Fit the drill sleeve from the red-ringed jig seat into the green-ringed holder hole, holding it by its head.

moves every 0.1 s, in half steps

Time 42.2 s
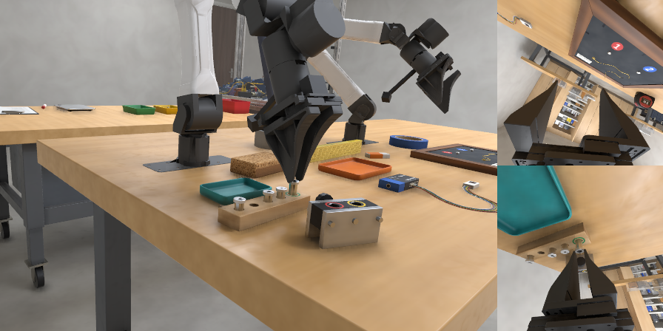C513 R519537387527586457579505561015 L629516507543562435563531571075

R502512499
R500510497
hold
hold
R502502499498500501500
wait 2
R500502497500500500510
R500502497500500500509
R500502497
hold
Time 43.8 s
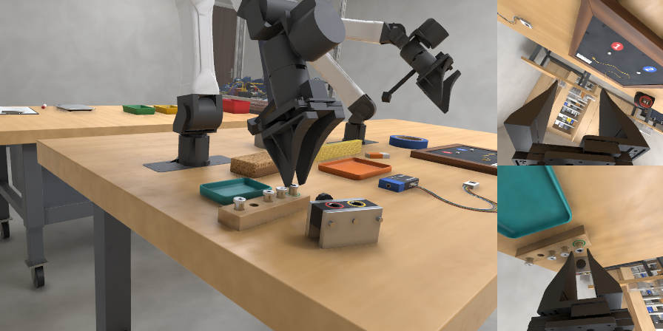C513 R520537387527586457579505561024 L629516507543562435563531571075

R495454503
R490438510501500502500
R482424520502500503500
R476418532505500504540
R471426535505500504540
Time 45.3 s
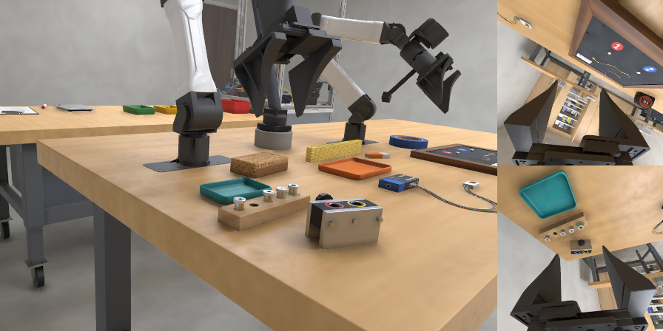C513 R513514396525588459579505561075 L629516507543562435563531571075

hold
hold
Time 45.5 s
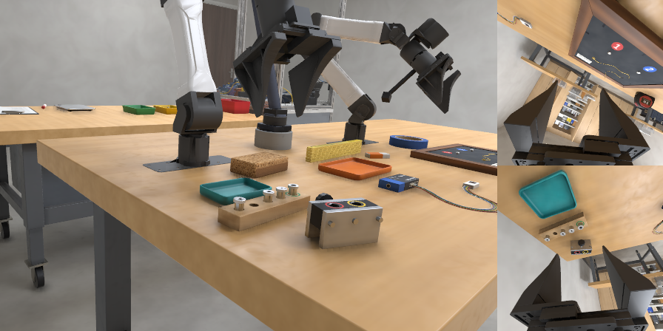C513 R513514396525588459579505561075 L629516507543562435563531571075

hold
hold
hold
hold
hold
hold
hold
hold
hold
hold
hold
hold
hold
hold
hold
hold
hold
hold
hold
hold
hold
hold
hold
hold
hold
hold
hold
hold
hold
hold
hold
hold
hold
hold
hold
hold
hold
hold
hold
hold
hold
hold
R498500501501500502500
hold
hold
hold
hold
hold
hold
hold
hold
hold
hold
hold
hold
hold
hold
hold
hold
hold
hold
hold
hold
hold
hold
hold
hold
hold
hold
hold
hold
hold
hold
hold
hold
hold
R497500502
hold
hold
hold
hold
hold
hold
hold
hold
hold
hold
R498500501
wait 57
done
